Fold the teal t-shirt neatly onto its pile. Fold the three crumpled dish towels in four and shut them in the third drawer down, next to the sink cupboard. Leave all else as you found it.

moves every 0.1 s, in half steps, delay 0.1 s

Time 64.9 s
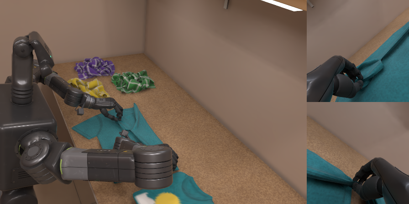C532 R525701465544589514584454528000t516544622i521557625m504557624r488553622l472555609e506630386 L470701539549587509415550485000t516456622i522443625m504444624r488448621l472445609e368668586

R494504498
hold
hold
hold
R504490502498500502500 L508478502500496502500
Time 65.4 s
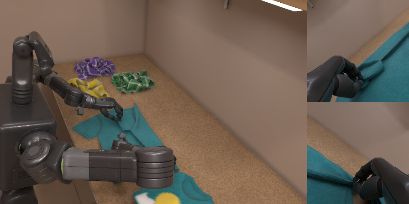C532 R524702465545588514584453527000t516544622i521557625m504557624r488553622l472555609e507632388 L470701538549587509415550485000t516456622i522443625m504444624r488448621l472445609e368668586

R508482504498500506500 L518458503498494506500
R510478506498500508500 L526448505498492510500
R512478507498500508500 L528448505498490510500
R514478507496500510500 L534444506498488510500
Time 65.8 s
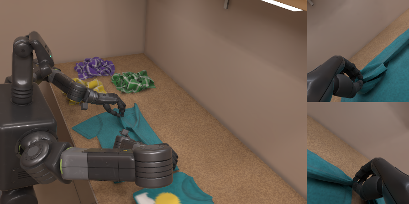C532 R525700466541590513586457528000t516544622i521557625m504557624r488553622l472555609e506629387 L474694539545589510413546481000t516456622i522443625m504444624r488448621l472445609e375666587

R516476507496500510500 L541442510497488512500
R518476507496500510500 L549442512497490512500e568462497
R520478509497500512500 L555440515497494512500
R522480507497500512500 L561442519497496514500
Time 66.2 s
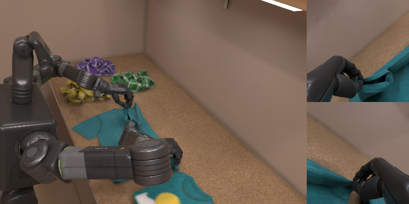C532 R529695468534593511589464529000t516544622i521557625m504557624r488553622l472555609e504625385 L482683542536593511411538473000t516456622i522443625m504444624r488448621l472445609e389660587

R524482507497500512500 L563448521497498514500
R524486507497500512500 L565458519497500512500
R522490507496500510500 L561470519496500510500
R522494505496500510500 L557482519496500510500
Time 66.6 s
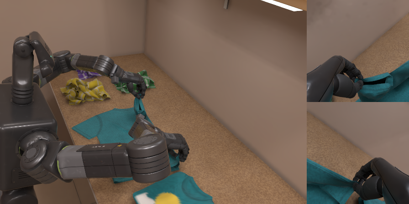C532 R534692470525597508592474530000t516544622i521557625m504557624r488553622l472555609e503621385 L496672546525596509408527470000t516456622i522443625m504444624r488448621l472445609e402653584

R520494505496500508500 L553486519496500508500e541482482
R518496507498500506500 L549490516498500506500
R514496505498500506500 L541494512498500506500
R500498500500500502500 L508498504500500502500
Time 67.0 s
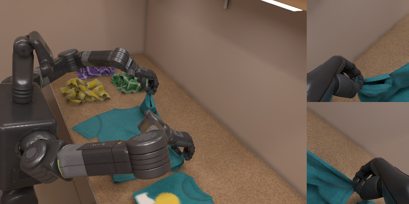C532 R539692471518598506593481531000t516544622i521557625m504557624r488553622l472555609e503620386 L508670550518598506407519470000t516456622i522443625m504444624r488448621l472445609e411650580

R488496497502500496500 L476498493502500494500
R480496493504500492500 L457500488502500492500
R478498493504500492500 L453504486502500492500
R478500493502500494500 L453506486504500492500
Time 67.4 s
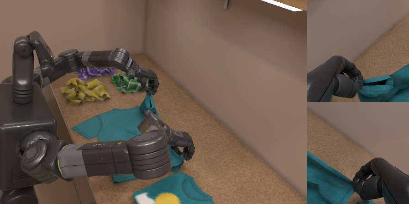C532 R538692471519598506593480531000t516544622i521557625m504557624r488553622l472555609e502620386 L507670549519598506407520470000t516456622i522443625m504444624r488448621l472445609e410650581

R480502493502502492500 L451508484504500492500
R480502493502500490500 L449510482504500492500
R478504493502500490500 L447516483504500490500e459510514
R478504493504500490500 L443526481503500488500e453514514
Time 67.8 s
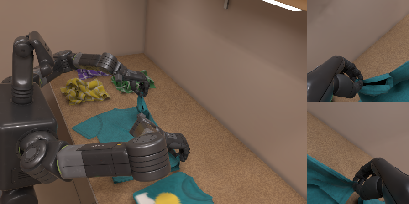C532 R534692469526596508591473530000t516544622i521557625m504557624r488553622l472555609e503621385 L496672546526596509408528471000t516456622i522443625m504444624r488448621l472445609e402653584

R480506493504500490500 L443534481503500486500
R482510493504500490500 L445542483503500486500
R482514493504500490500 L449546484503500488500
R482514493504500490500 L459546486504502490500
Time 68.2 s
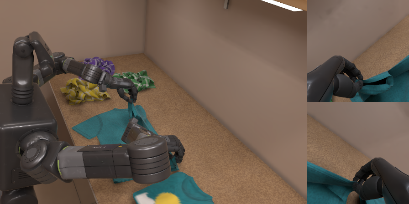C532 R530694468533594511589465529000t516544622i521557625m504557624r488553622l472555609e503623385 L484679542536592512412538472000t516456622i522443625m504444624r488448621l472445609e391658587

R482514495504500490500 L465546488504506492500
R482514495502500492500 L470544491502508494500
R484516495502500494500 L474544491502508494500
R486516495502500494500 L478542493502508496500
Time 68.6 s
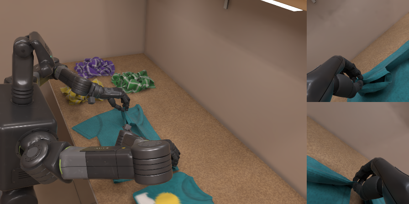C532 R526697467540591513586458528000t516544622i521557625m504557624r488553622l472555609e505626387 L477689540543590512414544475000t516456622i522443625m504444624r488448621l472445609e381665587

R486516495502500494500 L482540495500508496500
R488518495502500496500 L486540495500506496500e472510497
R488516495502500496500 L488536495502506496500
R492508496 L494520496
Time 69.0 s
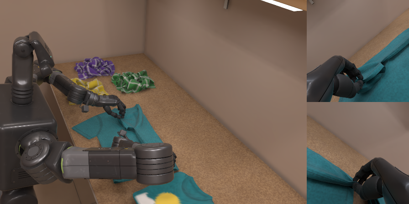C532 R523701466543589514585454528000t516544622i521557625m504557624r488553622l472555609e507630389 L473699539547588510414548480000t516456622i522443625m504444624r488448621l472445609e374668586

hold
hold
L498498500
hold
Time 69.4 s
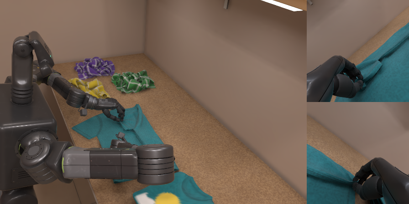C532 R523702466544588515584453527000t516544622i521557625m504557624r488553622l472555609e507631390 L472702538547587510414549482000t516456622i522443625m504444624r488448621l472445609e373669586

R498498498498500502500 L490498498498504504500
R496500498498500506500 L482498495498508508500
R496500498498500506500 L480500495498508508500
R496500498498500506500t501507498i500492498 L482502497498508508500t500494498i499507498
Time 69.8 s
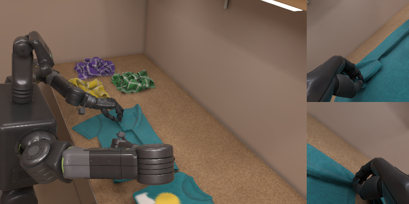C532 R522703466543589514585455528000t516544622i521557625m504557624r488553622l472555609e507630390 L470702538545589508413546484000t516456622i522443625m504444624r488448621l472445609e370668586

R496498498498500506500t501505498i500493498 L488500499498506508500t500496498i499506498m500501500
R498496498498500504500i500494498 L494498498498502506500t500496499
R498496498498500504500t500502499i500496498m501500500r500501500l500502500 L496498498500500506500t500499500i499504499m501500500r500498500l500498500
R498496498498500506500t499496501i500500499m500502501r500505500l500505500 L496496498500500506500t499505501i500500499m500498500r500494500l500495500
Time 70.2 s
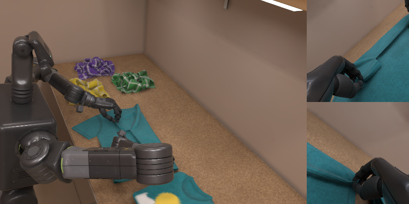C532 R522703466539591512587459528000t516543623i521557625m504557624r488553622l472555609e507629389 L467703538540592505409540487000t516456622i521443625m504444624r488448621l472445609e368665587

R498496498498500506500t499489502i500505500m500506501r500508499l500506500 L498496498498500506500t499512502i500495500m500494501r500492500l500492500
R498496498498500506500i500504501m500503501r500506500l500506500 L498496496498500506500t499509502i500498501m500497501l500494500
R496496498498500506500t500490501i500507501m500506501r500508500l500508500 L498496498500500506500t500510501i500494501m500494501r500492500l500493500
R498496498498500506500t500496500i500502500m500502500r500503500l500504500 L498496498500500506500t500504500i500498500m500498500r500497500l500497500
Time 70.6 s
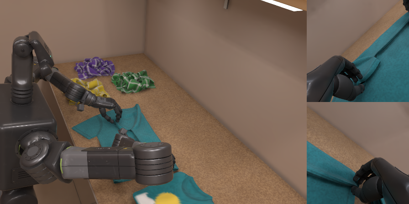C532 R521703466535593511589464529011t515535624i521560625m504561625r488560621l472561609e506628388 L467702537536593505408536487011t515465624i521439625m504439625r488440621l472438609e369664587

R496492496498500506500t500495500i500505500m500505500r500505500l500505500 L496492496498498508500t500505500i500495500m500495500r500495500l500495500
R494488496496500510500t500499500i500501500m500501500r500502500l500502500 L492488494498498510500t500501500i500499500m500499500r500499500l500499500
R490482496497500512500t500495500i500505500m500504500r500505500l500505500 L490482494499496512500t500505500i500495500m500495500r500495500l500495500
R490478496497500514500t500498500i500502500m500502500r500502500l500502500 L490478496497496514500t500502500i500498500m500498500r500498500l500498500
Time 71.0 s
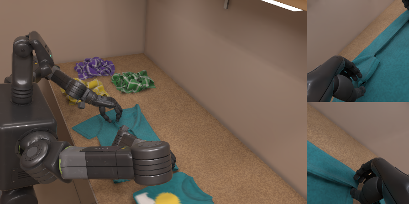C532 R520701465528596509591471530021t515529624i521565626m504565625r488566621l472568609e505626386 L466701537529596504406529486021t515471624i521435626m504435625r488435621l472433609e371663587

R488472495495500514500t500495500i500505500m500505500r500505500l500505500 L492472498497494516500t500506500i500494500m500495500r500495500l500494500
R488466497495500516500t500498500i500502500m500502500r500502500l500502500 L494466502497492516500t500502500i500499500m500499500r500499500l500498500
R488460499495500516500t500495500i500505500m500505500r500505500l500505500 L494460508497490516500t500505500i500495500m500495500r500495500l500495500
R486454501495500514500t500498500i500502500m500502500r500502500l500502500 L493454514497488516500t500501500i500499500m500498500r500498500l500499500
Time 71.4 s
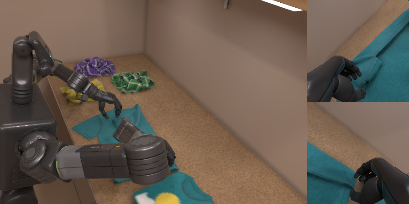C532 R518696464518598506593481530030t515525624i521569626m504569625r488570621l472572609e502621383 L464696537519598503404519481030t515476624i521431626m504431625r488430621l472428609e376659588

R484452501495500514500t500496500i500504500m500504500r500504500l500504500 L493452518497488514500t500504500i500496500m500496500r500496500l500496500
R486450503497500514500i500502500m500502500r500502500l500502500 L493452520499490512500t500502500i500499500m500499500r500499500l500499500e508466502
R488454503497500512500t500496500i500503500m500503500r500503500l501503500 L493456518499492512500t500504500i500496500m500497500r500497500l500496500
R490460502496500508500 L493462516498494510500
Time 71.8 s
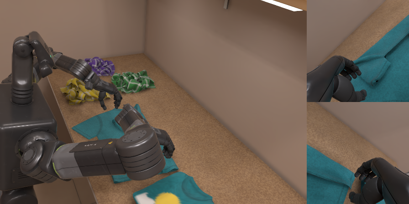C532 R514685465506600502595493531038t515520624i521574626m504574625r488574622l472576609e498615381 L462685541507600502404507472037t514479624i521427626m504427626r488427621l472425610e379653588

R494474502498500504500l500501500 L496474510498496506500r500498500
hold
hold
hold
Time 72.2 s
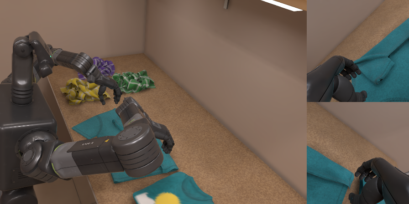C532 R513681465503600501595497531042t515518624i521575626m504575626r488576622l472577609e496612380 L462681543503600501405503469041t514481624i521425626m504425626r488425621l472422610e380650588

B499500500
B492500500
B478500500
B463500500
B451500500
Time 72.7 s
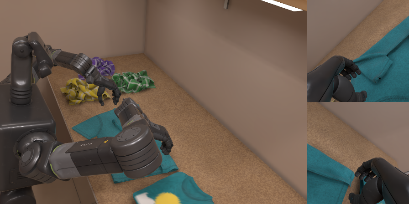C532 R511682464503600501595497531042t515518624i521575626m504575626r488576622l472577609e493612378 L459682542502600501405502469041t514481624i521425626m504425626r488425621l472422610e376650586

R492494494 B444500500
B444500500
B449500500
B459500500
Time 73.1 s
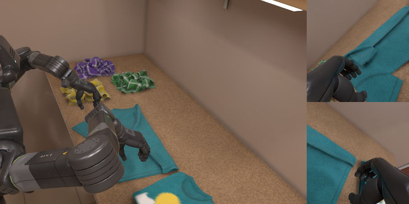C532 R489680451504600501595496531042t515518624i521575626m504575626r488576622l472577609e473612367 L437680529504600501405504469041t514481624i521425626m504425626r488425621l472422610e356650575

B472500500
B488500500
hold
hold
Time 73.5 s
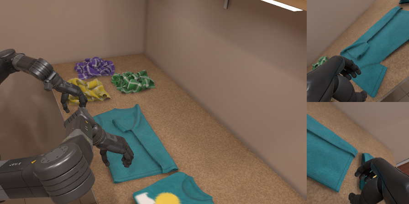C532 R477681445504600501595496531042t515518624i521575626m504575626r488576622l472577609e462612361 L426680523504600501405504469041t514481624i521425626m504425626r488425621l472422610e345650569

R500510506 L502508502500496500500 B499500500
R493514510502498498500 L498512502502492498500m500499500r500499500
R493520512 L496520502502490498500
R497526514500498498500t500501500i500499500m500499500r500499500 L502524504502488496500t501501500
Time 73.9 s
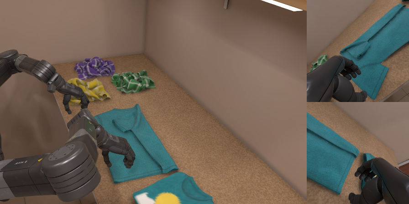C532 R478683447504600501595496531042t515518624i521575626m504575626r488576622l472577609e462612363 L427683524503600501406504467042t514481624i521425626m504425626r488424621l472422610e345651569

R501534518500496498500 L506532506500486498500
R499536518502496496500 L504534506500484498500i500499500m500499500l500499500
R497538514502496496500 L502538504502484498500
R496538510l500499500 L500538502502484496500t500501500r500499500
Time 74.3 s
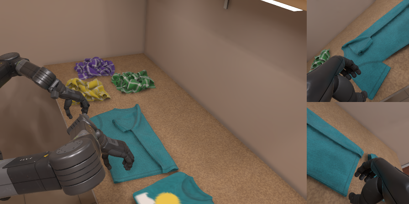C532 R478689450505600502594495533040t515519624i521574626m504574625r488575622l472577609e465614368 L428689525505600502409505458043t515482624i521425626m504424626r487424621l472422610e346654568

R496540506502498498500 L500540500502484496500
R498538502502496498500 L500540500502486498500
R498536500 L500536500502490498500
R498532500 L498534498
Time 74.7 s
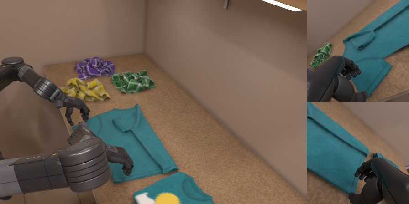C532 R478698452507600503593493535040t515519624i521574626m504574625r488575622l472577609e468618373 L428698526507600504415508448044t515483624i521424626m504423626r487423621l472421610e349659568

R500528498500500498500 L498530498500498500500e502508498
R500522498 L498526500
R498512498 L500514500
hold
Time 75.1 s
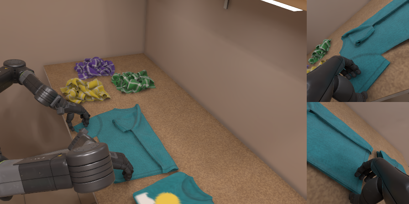C532 R478705453508600503593491536040t514519624i521574626m504574625r488575622l472577609e470621375 L429705526508600504417509445045t515483624i521424626m504423626r487423621l472421610e349661568

Rt501499501 L500510500
hold
Rt501501501i500497500m500497500r500497500l500498500 Lt500498501i500503500m500503500r500503500l500501500
R502508500t501503500m500498500r500493500l500493500 Lt501495500i500504499m500502499r500507500l500507500
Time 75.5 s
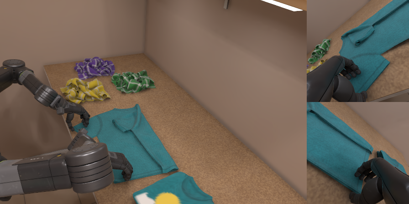C532 R477705453507600503593492537038t514521624i521574626m504574625r488575622l472577609e470621375 L428705526507600504417508445044t515482624i521424626m504423626r487423621l472421610e349661567

R504508500t502509498i499494499m500497499r500493500 L502510502t501488499i500507499m500504499r500507500
R506508500t502515497i499492498m500496499r500495500l500495500 Lt502482496i500509498m500505498r500505500l500506500
Rt502514498i500494499 L504510504t501485497i500506499m500503499
R508506502t502513497i500495499m500497499r500498500l501498500 L506508506t501485497i500505499m500503500r500503500l500503500
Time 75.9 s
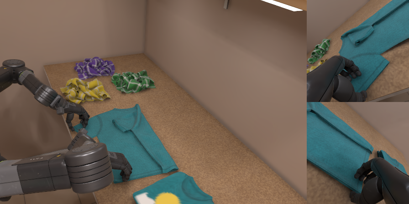C532 R477705453507600503593492537029t515525623i521567625m504570625r488568622l472570609e470621375 L428705526507600504417508445034t515479624i521431625m504428624r487430621l472428610e349661568

R506504502t501510497i500495499m500496499r500497500l501497500 L504504504t501491498i500504499m500504500r500503500l500503500
R506502502t501509497i500495499m500496499r500497500l500497500 L504502502t501492499i500504500m500504500r500503500l500503500
Rt500505499m500497500r500497500l500497500e502508500 L502502502i500504500m500503500r500503500l500503500
R502500498t500503500i500498500m500498501l500497500 L500500502t500496499i500503500m500503500r500504500l500503500
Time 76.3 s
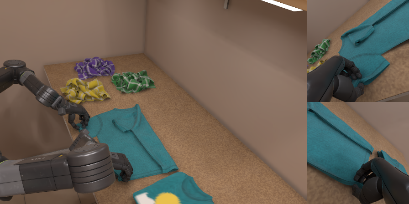C532 R479706453508600503593492536008t516539620i521561623m504565623r488564622l473566609e471622375 L430706527507600504417508445012t516463621i521438623m504433624r488434621l472432610e349662567

Rt500503500i500498500m500498501r500498500 L500500500t500496499i500504499m500503500r500504500l500504500
R500500498t500504500i500497500m500498500r500497500l500497500 L500500500m500503500r500503500l500504500
R500500500t500504499i500497500m500498500r500497500 L500500500t500497500m500503500r500503500
R502500500t500505499i500496500m500497500r500497500l500497500 L500500500t500497500i500503500m500503500l500502500
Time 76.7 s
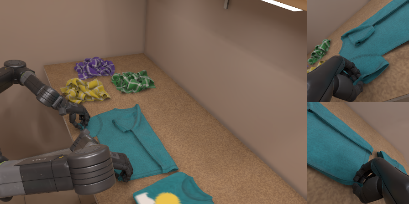C532 R479706453508600503593491536004t516542621i521559623m504562624r488561622l472563609e471623375 L430706527507600505417509445004t517458620i521441623m504437624r488438621l472436610e350662567

Ri500496499m500497500r500497500 L502500502r500502500
Rt500506498i500496499m500497500l500498500 Lt500497499i499504500m500503500r500502500l500502500
R502502498t500507498i500495499m500497500r500498500l500498500 Lt500495499i499504499r500503500l500503500
L500500500i500504499m500502500
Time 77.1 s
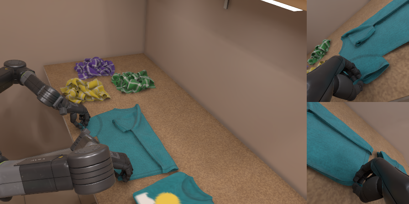C532 R480706454508600503593491536002t516542621i521557624m504560624r488558622l472560609e471623375 L431706527507600505417509445002t517458621i521443623m504439623r488441621l472438610e350662567

Rm500497499r500498500l500498500 Lt500494498i500505499m500502500r500502500
R500502498t500508497i499494498m500496499r500498500l500498500 Lt500494498m500503500r500502500l500502500
Li500506499
Lt500493497i500506498m500503499r500502500l500502500
Rt501509497i500494498 Lt500492497i500506498
hold
Rr500499500l500499500
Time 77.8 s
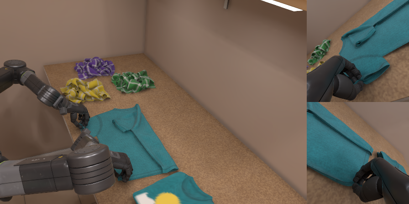C532 R480706454508600503593491537001t516542622i521557624m504558624r488554622l472556609e471623375 L431706528507600505417509445000t517458622i521443624m504443624r488446622l472443610e350662567

Ri500493498 Li499506498
Ll500501500
R500500498m500496499
R500496498498500502500 L500492500500502502500i500507498
R502490500498500504500t500510497 L502480500498502504500
R502484500498500504500i499493498r500499500l500499500 L502468502496502504500m500502500r500501500
R502480500498500506500i499492497 L502462502496504504500t500491497
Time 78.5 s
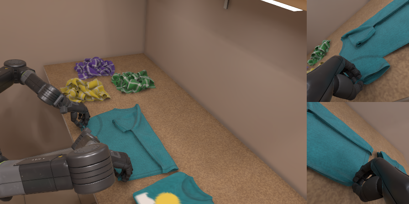C532 R480705454507600502593493537001t516542622i521557625m504557625r488554622l472556609e470622375 L431704528506600504416507446000t516458622i521443625m504444623r488446621l472444610e350661568

R500480500t500511496m501496499r500499500 L502466500498504504500
R500484500500500504500i500491497r500499500l500499500 L502472500498504504500i499508497m500501500r500501500l500501500
R500490498 L500482500t501491497m500502500
R500496498r500499500
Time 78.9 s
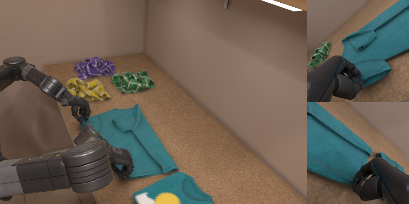C532 R481702454503600501593497537000t516542623i521557625m504557625r488553622l472555609e469620373 L432697528503600502415503448000t516457622i521443625m504445624r488447622l472445610e351657568

Rm500496498 Li500509497r500501500
Rl501499500 Ll500501500
Lt501490496i500510497
hold
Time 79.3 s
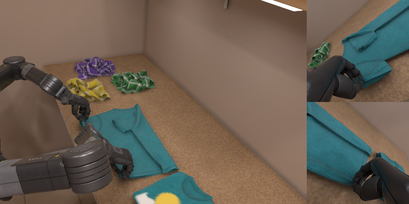C532 R481701454503600501593497537000t516542623i521557625m504556625r488552622l472554609e469619373 L432697528502600501415503448000t516457622i521443625m504446624r488448622l472445610e351657568

Lm500502499r500501500
Ll500501500
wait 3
R500498500 L500496498
R508494502498502502500 L510486504500502502500
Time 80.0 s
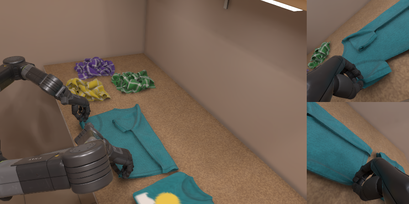C532 R481701454503600501593497537000t516542623i521557625m504556625r488552622l473553609e469619373 L432697528502600501415503448000t516457622i521443625m504446624r488449622l472447610e350657568

R514488505496502506500 L520474509498504504500
R518486507496500506500 L525468511496504504500
R518488505498500506500 L527468511496504504500
R518488505498500508500 L531468513498506504500e522480497
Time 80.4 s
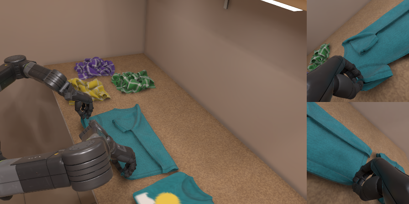C532 R484700455499600499593501536000t516542623i521557625m504556625r488552622l473553609e469618374 L435693530500600500413500450000t516457622i521443625m504446624r488449622l472447610e353655568

R518488505496500508500 L535470512498506506500
R518492507496500508500 L539470514496506506500
R518494507496500508500 L543472518496506506500
R516496505496500510500 L547478520496508508500
